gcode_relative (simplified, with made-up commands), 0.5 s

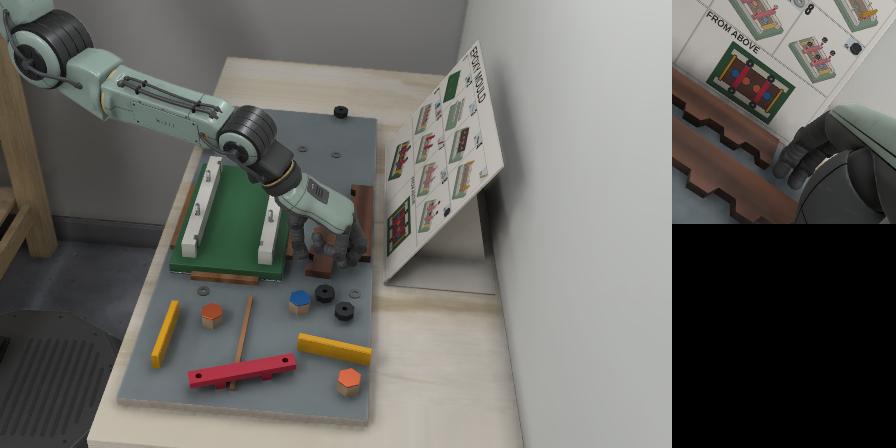R 713 -201 47, 0 0 -100, 99 -11 0, 49, tips 20 23 148, 30 90 150, 8 90 150, -14 48 80. Base. Camera 681 -1146 892, 4 77 -64, 100 0 7

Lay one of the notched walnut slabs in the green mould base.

G91 G1 X0.2 Y-0.2 Z-9.7 A0.0 B0.0 C0.0 S31.4
M100 (thumb) 0.1 7.1 0.0
M100 (index) 0.0 -10.1 0.0
M100 (middle) 0.0 -8.6 0.0
